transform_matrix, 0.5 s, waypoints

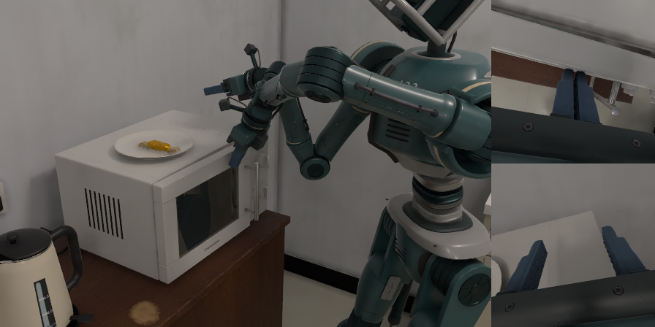R 434 -423 328, 65 -70 -30, -74 -68 0, 66. L 428 -198 193, 31 -31 -90, -70 -72 1, 2. Camera 666 1036 712, -19 -90 -38, -98 21 0
right matrix: 0.198 -0.736 0.647 0.434 -0.220 -0.676 -0.703 -0.423 0.955 -0.003 -0.296 0.328; gripper: 0.066
left matrix: 0.646 -0.697 0.311 0.428 -0.623 -0.717 -0.312 -0.198 0.440 0.008 -0.898 0.193; gripper: 0.002

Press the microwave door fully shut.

right matrix: 0.199 -0.736 0.647 0.435 -0.222 -0.677 -0.702 -0.425 0.955 -0.004 -0.298 0.326
left matrix: 0.644 -0.697 0.317 0.436 -0.619 -0.717 -0.321 -0.207 0.451 0.011 -0.893 0.192; gripper: 0.006
